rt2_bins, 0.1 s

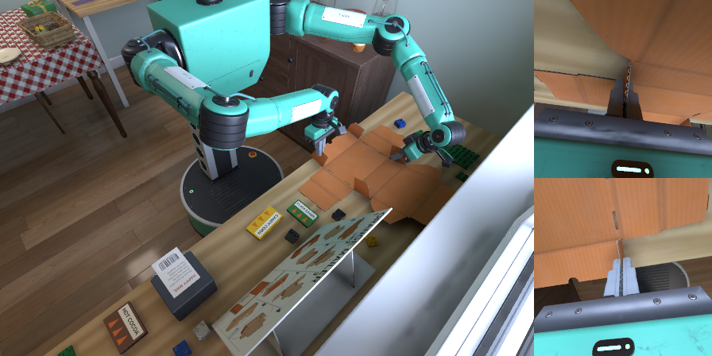R 474 105 66, 10 1 -100, 4 -100 0, 2. L 643 322 26, -53 -3 -85, 4 -100 1, 2. Base. Camera 921 -489 804, -50 40 -77, 64 77 -2

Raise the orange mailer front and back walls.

0 131 128 129 128 143 128 255 128 128 129 129 119 128 255 128 128 128
